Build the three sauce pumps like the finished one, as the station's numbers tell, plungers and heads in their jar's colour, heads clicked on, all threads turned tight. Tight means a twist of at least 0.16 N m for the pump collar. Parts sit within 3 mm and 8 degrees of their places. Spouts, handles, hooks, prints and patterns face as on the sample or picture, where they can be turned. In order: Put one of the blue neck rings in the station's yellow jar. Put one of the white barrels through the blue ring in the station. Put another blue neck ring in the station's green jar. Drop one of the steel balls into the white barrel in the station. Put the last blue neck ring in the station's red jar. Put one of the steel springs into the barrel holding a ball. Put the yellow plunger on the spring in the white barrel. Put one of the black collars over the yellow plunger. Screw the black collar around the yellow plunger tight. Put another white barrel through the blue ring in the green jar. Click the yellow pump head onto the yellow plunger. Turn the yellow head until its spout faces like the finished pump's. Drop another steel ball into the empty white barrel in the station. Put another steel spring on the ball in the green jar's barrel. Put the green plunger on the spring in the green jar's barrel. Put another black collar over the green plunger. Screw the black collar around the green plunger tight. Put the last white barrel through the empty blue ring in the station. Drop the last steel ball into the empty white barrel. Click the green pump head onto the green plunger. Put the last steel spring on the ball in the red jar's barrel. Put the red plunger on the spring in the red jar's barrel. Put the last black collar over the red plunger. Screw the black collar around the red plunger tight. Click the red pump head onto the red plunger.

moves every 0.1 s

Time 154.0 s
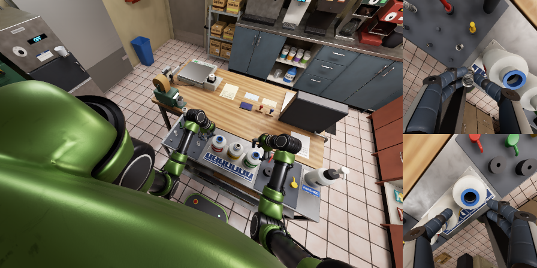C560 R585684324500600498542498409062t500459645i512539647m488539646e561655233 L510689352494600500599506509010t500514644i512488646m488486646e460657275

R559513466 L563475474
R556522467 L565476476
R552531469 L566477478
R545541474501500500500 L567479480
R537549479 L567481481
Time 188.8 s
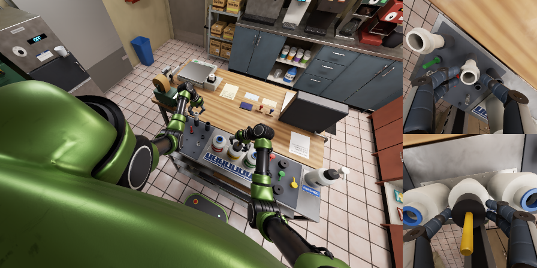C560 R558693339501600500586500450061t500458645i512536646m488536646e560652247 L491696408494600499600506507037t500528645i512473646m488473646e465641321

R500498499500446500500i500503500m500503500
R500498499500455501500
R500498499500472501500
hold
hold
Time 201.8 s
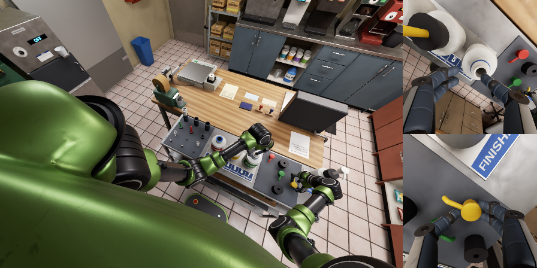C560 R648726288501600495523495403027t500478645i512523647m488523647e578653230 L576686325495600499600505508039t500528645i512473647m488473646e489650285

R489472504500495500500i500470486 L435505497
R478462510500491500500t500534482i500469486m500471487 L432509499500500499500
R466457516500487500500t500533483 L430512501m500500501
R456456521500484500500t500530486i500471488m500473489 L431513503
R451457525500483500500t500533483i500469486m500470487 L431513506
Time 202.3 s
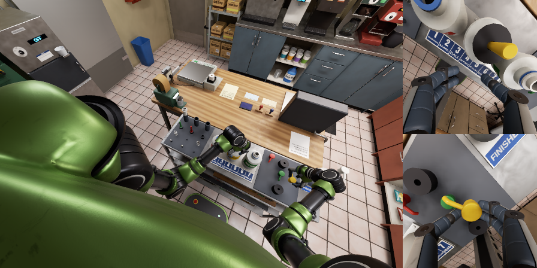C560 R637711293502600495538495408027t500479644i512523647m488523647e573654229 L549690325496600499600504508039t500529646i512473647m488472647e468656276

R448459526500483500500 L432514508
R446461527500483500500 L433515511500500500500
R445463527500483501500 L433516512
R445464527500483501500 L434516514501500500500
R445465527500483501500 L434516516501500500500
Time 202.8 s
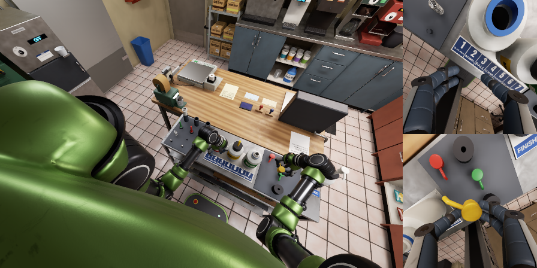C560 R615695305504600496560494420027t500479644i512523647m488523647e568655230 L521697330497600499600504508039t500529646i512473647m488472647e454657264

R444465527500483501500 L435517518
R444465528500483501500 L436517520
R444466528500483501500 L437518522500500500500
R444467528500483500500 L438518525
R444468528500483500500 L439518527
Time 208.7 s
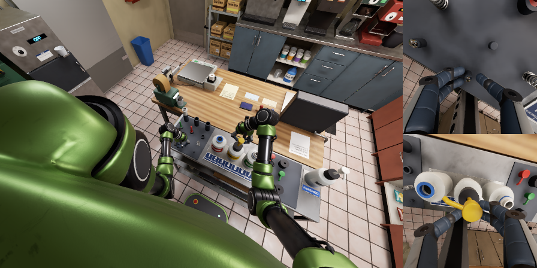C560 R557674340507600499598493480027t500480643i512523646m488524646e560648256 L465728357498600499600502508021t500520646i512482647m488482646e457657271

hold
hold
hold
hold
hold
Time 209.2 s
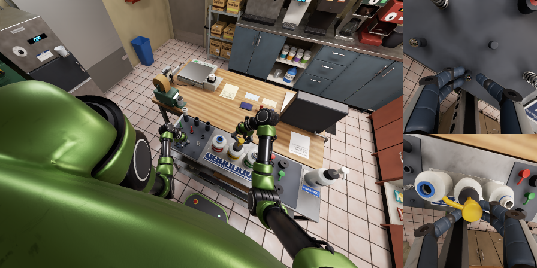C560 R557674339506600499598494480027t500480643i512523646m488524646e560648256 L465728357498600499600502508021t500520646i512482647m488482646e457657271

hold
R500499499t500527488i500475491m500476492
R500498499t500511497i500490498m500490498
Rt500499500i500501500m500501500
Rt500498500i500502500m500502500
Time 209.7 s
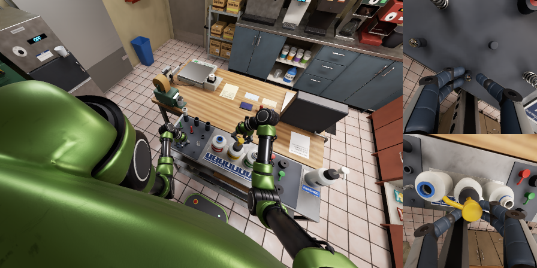C560 R557674339506600499598494480029t500479644i512524647m488525646e560648256 L465728357498600500600502508021t500520646i512482647m488482646e457657271

Rt500498500i500503500m500503500
Rt500497500i500503500m500504500
R500495498t500493501i500506500m500505500
R500492498t500493501i500504500
R500489498t500494501m500501500
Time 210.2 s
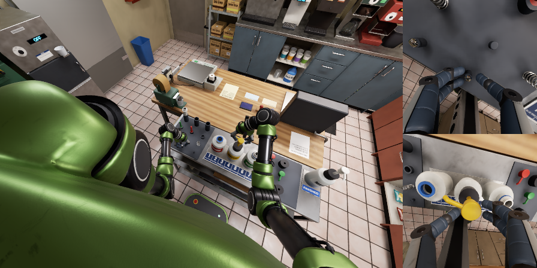C560 R557673339506600499598494480041t500472644i512530647m488531646e560647256 L465728357498600499600502508021t500520646i512482647m488482646e457657271

R500489499500504500500
R501491499501522500500
R501495499503543499500
R500498498504559499500
R499499497505566499500
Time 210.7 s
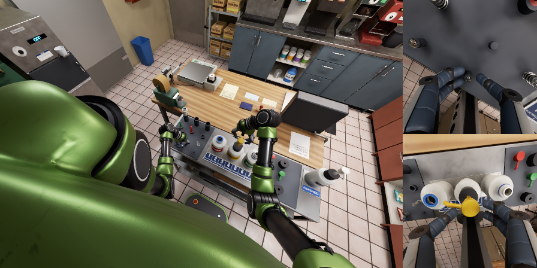C560 R557670339507600498583493444045t500469645i512531647m488531646e559649252 L465728357498600499600502508021t500520646i512482647m488482646e457657271

R499499498505568499500
R500499499505565500500
R501501501502547502500
R503503501499526504500
R503507501498510504500
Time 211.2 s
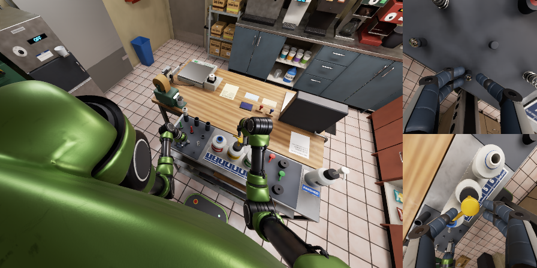C560 R558670340505600497521496402045t500469645i512531647m488531646e556652247 L465728357498600500600502508021t500520646i512482647m488482646e458657272

R502511500498502503500
R501509498499500502500
hold
R500501498
hold
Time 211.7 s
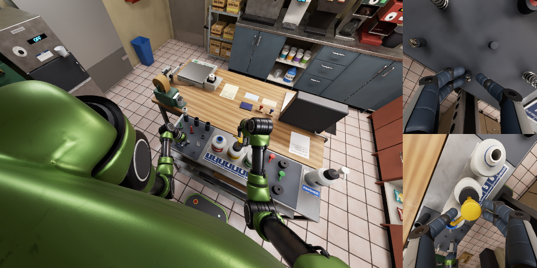C560 R558673340501600495516495401045t500469645i512531647m488531646e556652246 L465728357498600500600502508021t500520646i512482647m488482646e457657271

hold
hold
hold
Rt500503500i500495499m500496500
R500500498t500504500i500494499m500495500
hold
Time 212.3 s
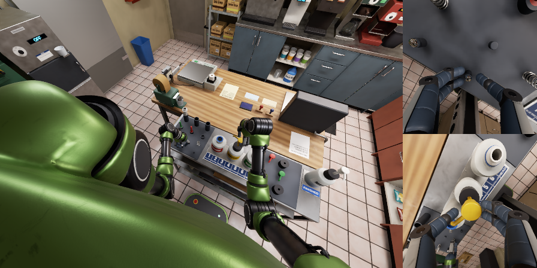C560 R558673340501600495517495402038t500472645i512527646m488527646e556652246 L465728357498600499600502508021t500520646i512482647m488482646e457657271

Rt500504500i500495500m500495500
Rt500504500i500496500m500496500
Ri500496500m500495500
Rt500501500i500496500m500495500
R501500499500499500500t500501500i500499500m500499500
R501500499500492500500t500507498i500496499m500496499
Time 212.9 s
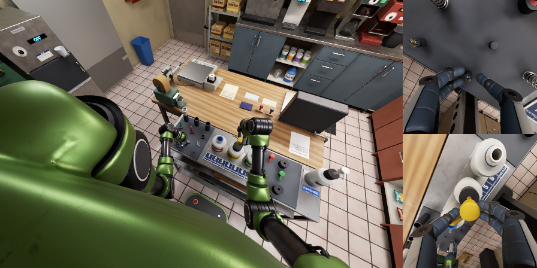C560 R558673340501600495517495402031t500474645i512523646m488523647e556652246 L465728357498600499600502508021t500520646i512482647m488482646e457657271

R500500499500485500500t500512497i500493498m500493498
R500500499500479500500t500513496i500491497m500491497
R500499499500477500500t500512496i500490497m500490497
R500499498500476500500m500489497
R500499498500476500500i500490497
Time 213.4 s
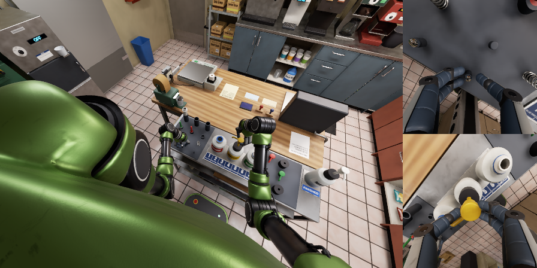C560 R558674340502600495543494410028t500477644i512522646m488523647e557651248 L465728357498600499600502508021t500520646i512482647m488482646e457657271

R500499498500476500500
R499499498500476500500
R499499498500476500500
R500499498500476501500
R500499498500476501500
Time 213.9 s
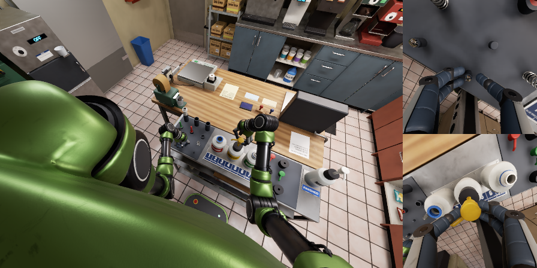C560 R558673340504600496571494430028t500477644i512522646m488523647e559650250 L465728357498600500600502508021t500520646i512482647m488482646e457657271

R500500498500476500500
R500499499500476500500
R500499499500477500500
R500499498500477500500
R500499498500477500500
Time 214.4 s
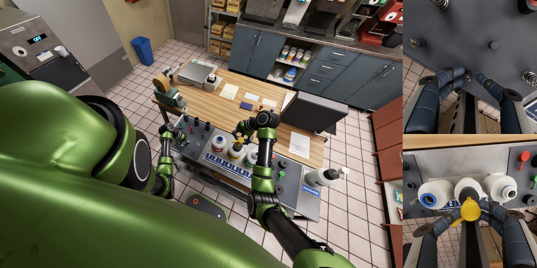C560 R558674339505600498591494458028t500477644i512522646m488523647e560649254 L465728357498600499600502508021t500520646i512482647m488482646e457657271

R500499498500476500500
R500499498500477501500
R500500498500484501500
hold
R500499499500497500500
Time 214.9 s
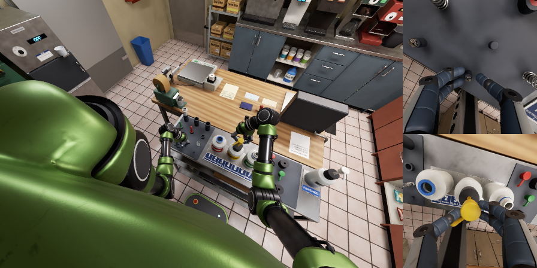C560 R557674339505600499599495485028t500477644i512522646m488523647e561647257 L465728357498600499600502508021t500520646i512482647m488482646e457657271

hold
R500499498
hold
Rt500506499i500495499m500495499
Rt500499500i500499500m500499500
R501498499t500498500i500502500m500501500
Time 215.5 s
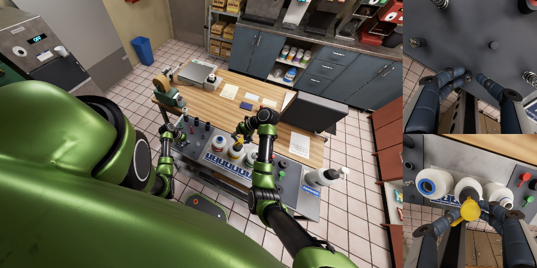C560 R557673339505600499599495486031t500475645i512523647m488523647e561647257 L465728357498600499600502508021t500520646i512482647m488482646e457657271

Rt500498500i500503500m500503500
Rt500497500i500504500m500504500
Rt500494500i500507500m500507500
R500500498500504500500t500495500
R500500498500511500500
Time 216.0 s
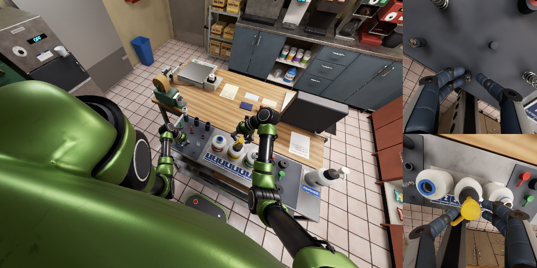C560 R558673339505600499599495485042t500470645i512529647m488529647e561647257 L465728357498600499600502508021t500520646i512482647m488482646e457657271

R500500498500517500500
R500499499501521500500t500499501
R500499499501522500500
R500499499500523500500
R500499499500522500500
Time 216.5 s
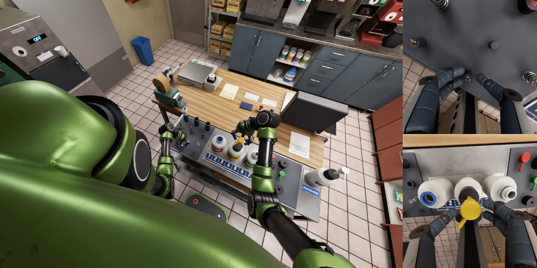C560 R557673339505600497589495454046t500468646i512531647m488531647e560649254 L465728357498600500600502508021t500520646i512482647m488482646e457657271

R501499499500522500500
R501500499500522500500
R500500499501522500500
R500499499501519500500
hold
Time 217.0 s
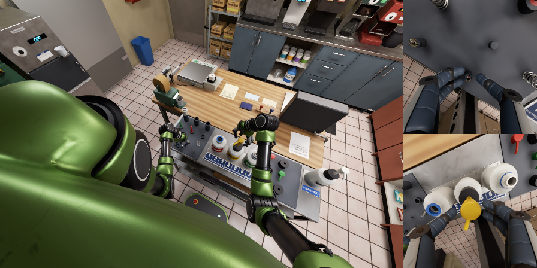C560 R558673340504600496571495430046t500468646i512531647m488531647e559650250 L465728357498600499600502508021t500520646i512482647m488482646e457657271

hold
hold
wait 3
R500500498t500506500i500495500m500494500
R500501498
Rt500506500i500495500
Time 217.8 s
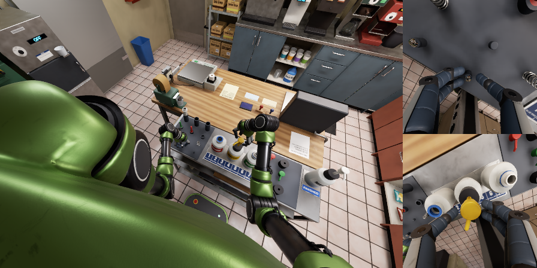C560 R558673340504600497570495428041t500470646i512529647m488529647e559651250 L465728357498600500600502508021t500520646i512482647m488482646e457657271

Rt500506500i500495500m500494500
Rt500506500i500495500m500494500
Rt500506500i500495500m500494500
Rt500504499i500498500m500498499
R500499499500499500500t500508497i500495498m500494498
R500500499500493500500t500513495i500491497m500490497
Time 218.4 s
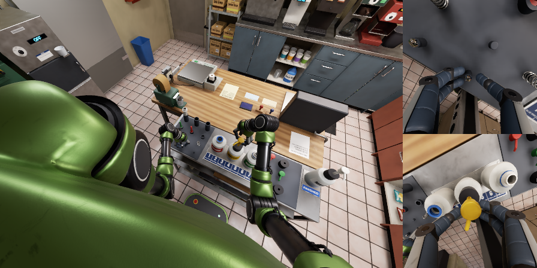C560 R558673340504600497570495428031t500476646i512525647m488524647e559651250 L465728357498600500600502508021t500520646i512482647m488482646e457657271

R500499499500485500500t500514495i500489497m500489497
R500499498500479500500m500488496
R500499498500477500500i500488497
R500499498500476500500
R500499498500476500500i500489497
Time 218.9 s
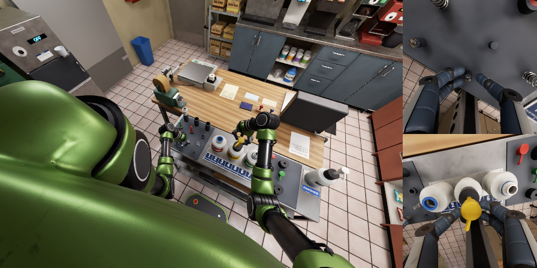C560 R557674339505600497584495447029t500478645i512524647m488523647e560649252 L465728357498600499600502508021t500520646i512482647m488482646e457657271

R500499498500476500500
R500499498500477500500
R500499498500484500500
hold
hold
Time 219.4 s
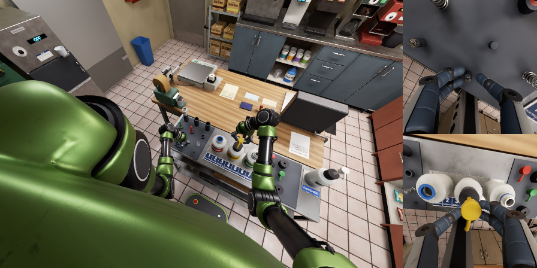C560 R557674339505600499597494475029t500478645i512524647m488523647e560648255 L465728357498600499600502508021t500520646i512482647m488482646e457657271

R501499499500499500500
hold
hold
hold
Rt500507498i500494498m500494498 L500500499t500494500i500505500m500504500
R500498498t500501500i500499500m500499500
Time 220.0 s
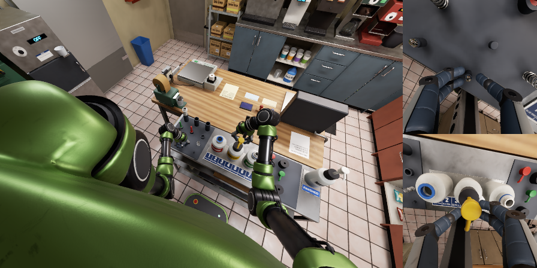C560 R558674339505600499597494476029t500477645i512524647m488523647e560648256 L465728357498600499600502508019t500519646i512483647m488482646e457657271

Rt500499500i500502500m500501500 L500500499t500494500i500506500m500504501
Rt500497500i500503500m500503500 Lt500494500i500506500m500505500
Rt500496500i500504500m500504500 Lt500494500i500506500m500505500
R500499499t500491500i500508500m500508500 Lt500494500i500506500m500506500
R500494499t500485500i500514500m500514500 Lt500499500i500506500m500501500
